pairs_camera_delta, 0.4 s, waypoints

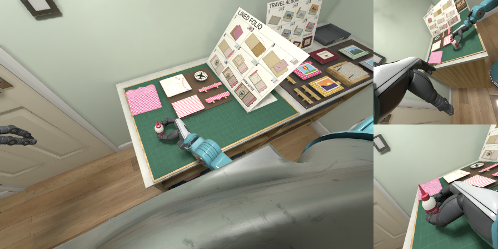R -104 25 575, -89 16 42, 8 -86 50, 29, tips 16 23 124, 21 68 125, 4 68 125. L -423 83 327, 0 50 86, -51 75 -43, 96, tips 15 12 123, 21 -106 124, 4 -106 125. Base. Camera 581, 0 -50 -86

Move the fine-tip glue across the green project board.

R: position x=+44 y=+27 z=-5 rotation rx=+0.0 ry=-0.2 rz=+0.0 grip=-15 thumb thumb_x=+1 thumb_y=+8 thumb_z=-1 index index_x=+0 index_y=-4 index_z=-1 middle middle_x=+0 middle_y=-3 middle_z=-1 | L: position x=+0 y=+0 z=+0 rotation rx=+0.0 ry=-0.1 rz=+0.0 thumb thumb_x=+0 thumb_y=+0 thumb_z=+0 index index_x=+0 index_y=+0 index_z=+0 middle middle_x=+0 middle_y=+0 middle_z=+0
